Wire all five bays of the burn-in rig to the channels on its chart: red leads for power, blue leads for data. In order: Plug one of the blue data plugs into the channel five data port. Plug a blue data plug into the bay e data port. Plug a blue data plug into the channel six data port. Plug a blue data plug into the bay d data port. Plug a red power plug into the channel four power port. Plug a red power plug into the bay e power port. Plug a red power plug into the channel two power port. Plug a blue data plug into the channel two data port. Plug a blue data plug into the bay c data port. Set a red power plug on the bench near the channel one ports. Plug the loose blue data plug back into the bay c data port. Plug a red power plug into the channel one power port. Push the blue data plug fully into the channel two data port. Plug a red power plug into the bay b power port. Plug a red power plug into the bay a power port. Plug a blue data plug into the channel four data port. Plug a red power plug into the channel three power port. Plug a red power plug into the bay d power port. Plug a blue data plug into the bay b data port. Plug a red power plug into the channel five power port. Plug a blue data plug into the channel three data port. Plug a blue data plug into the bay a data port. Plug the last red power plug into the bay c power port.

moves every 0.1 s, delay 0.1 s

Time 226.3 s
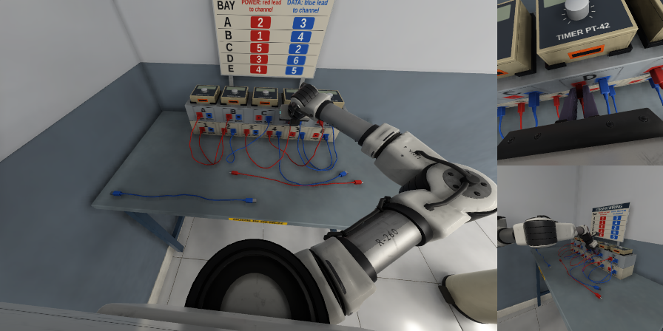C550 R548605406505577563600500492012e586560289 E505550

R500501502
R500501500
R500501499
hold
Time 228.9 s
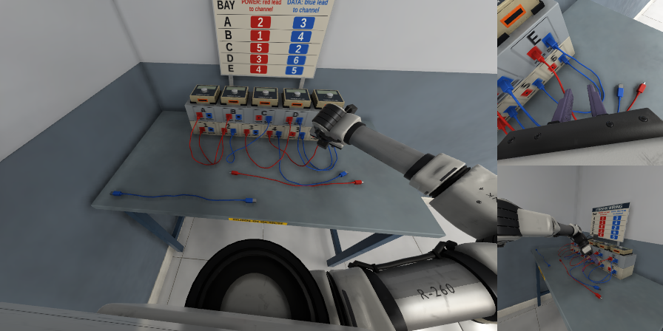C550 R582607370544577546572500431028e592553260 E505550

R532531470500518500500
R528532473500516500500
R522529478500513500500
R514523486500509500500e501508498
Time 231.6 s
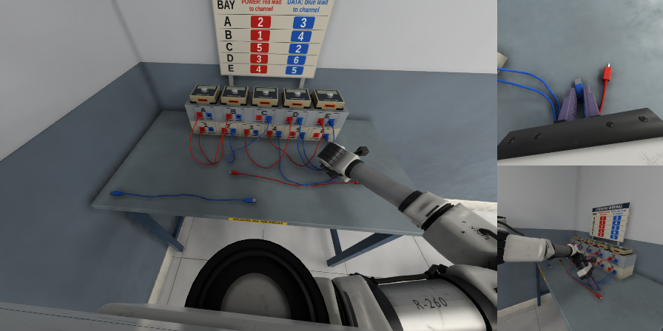C550 R599632353557577528545500411014e595565254 E505550

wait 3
R498491501500499500500
R493481502500497500500
R482472504500495500500
R471470505500492500500
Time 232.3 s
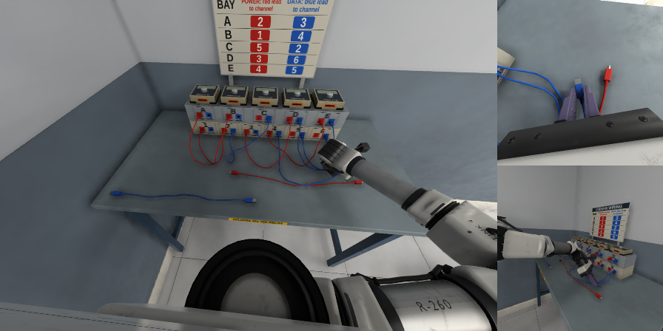C550 R597627354556577530547500412014e594563254 E505550

R461471508500490500500
R455474510500488500500
R451477512500487500500e496485515
R450480514500487500500e495485520
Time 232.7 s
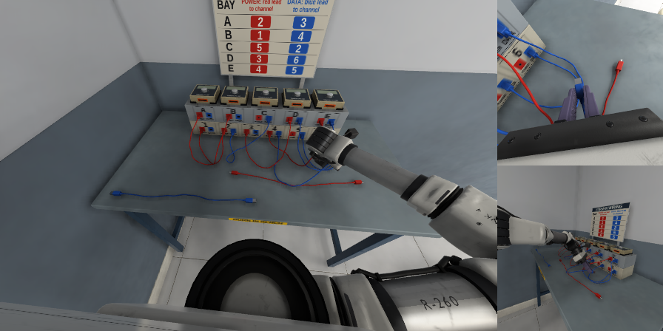C550 R580616357551577538560500420014e593556256 E505550

R449483516500487500500
R449486518500486500500
R448488519500486500500
R448488520500486500500
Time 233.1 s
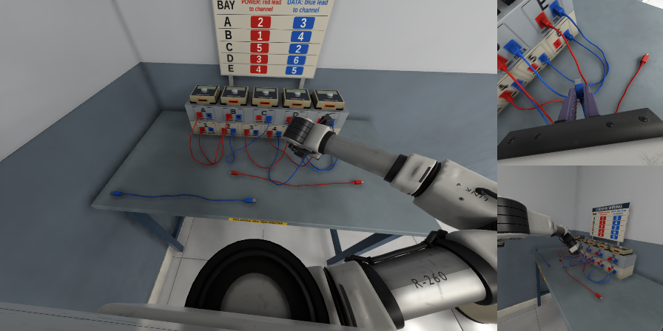C550 R559609364543577548575499433014e591552266 E505550

R448489521500486500500
R449491522500486501500
R449492523500487501500
R449493523500487500500
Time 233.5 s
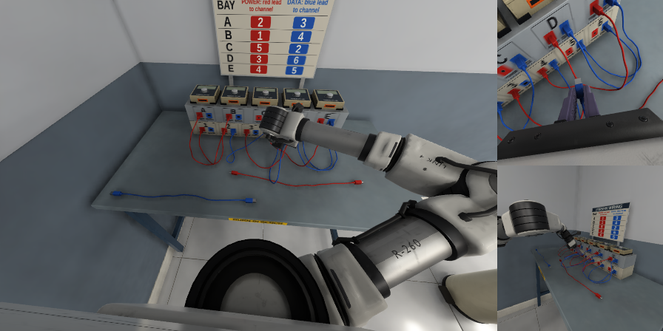C550 R537605373533577555586500449014e587550280 E505550

R449494524500486500500e481496536
R450496525500486500500
R451499527501487500500
R451501528501487500500
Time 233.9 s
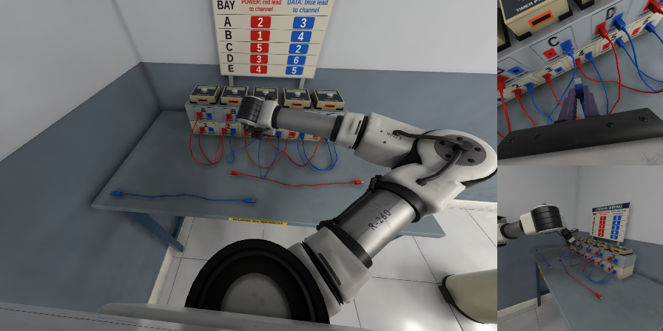C550 R516602383522577560594499467014e579549296 E505550

R452504530500487500500
R455505531500487501500
R464505529500489501500
R474505526501491500500
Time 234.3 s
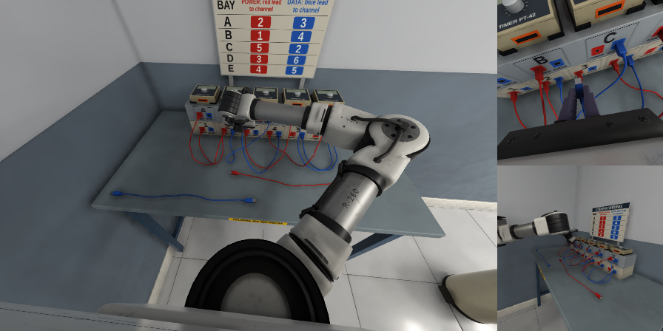C550 R497604396510577563599500484014e569551310 E505550

R485503519501495500500
R494502512501497500500
R499501506
hold
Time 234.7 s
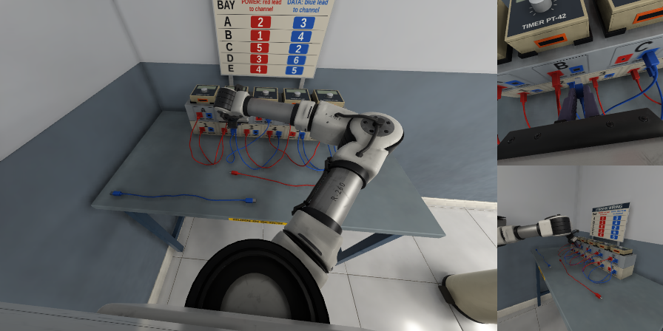C550 R491606403506577564600499492014e563554316 E505550

hold
hold
R501500507
R501501514
R501501514
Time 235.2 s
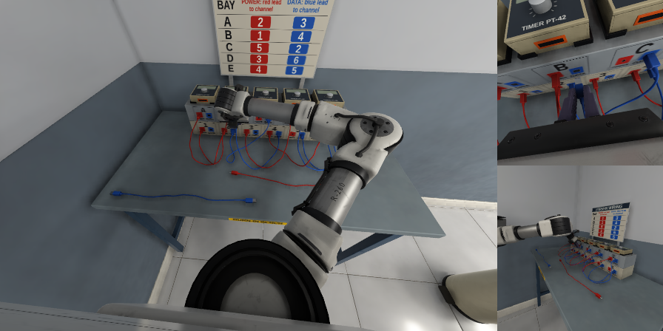C550 R492606404506576564600500492014e563555317 E505550

R501500511
R501499510
R501501512
R501501511
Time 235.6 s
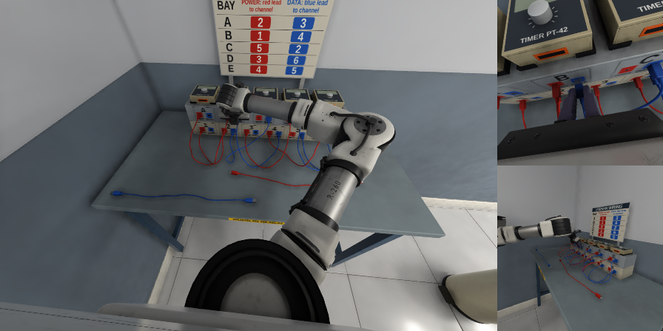C550 R492606409506577564600500492014e561555319 E505550

R501501511
R501501509
hold
hold
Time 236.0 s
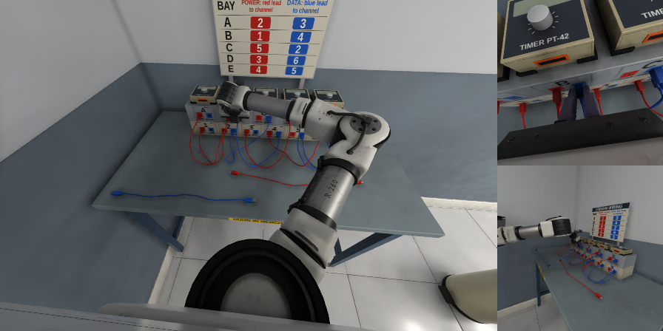C550 R492606411506578563600499491014e560556320 E505550

R500501503
R500501499
R500501498
hold
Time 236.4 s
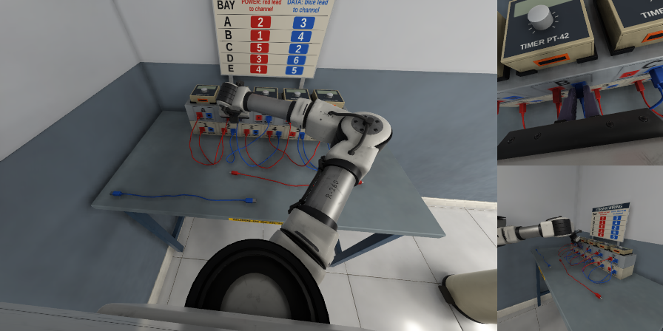C550 R492606411506576564600500492014e561556319 E505550

hold
R500501499499500500514
hold
hold
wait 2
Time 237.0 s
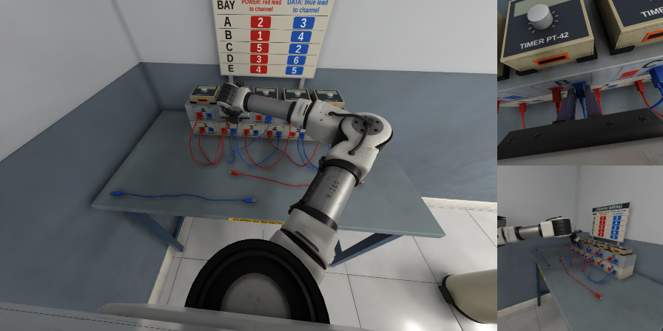C550 R492606411506577564600500492025e561556319 E505550

hold
R499495498500499500500
R499487494501497500500
R500482491502493500500
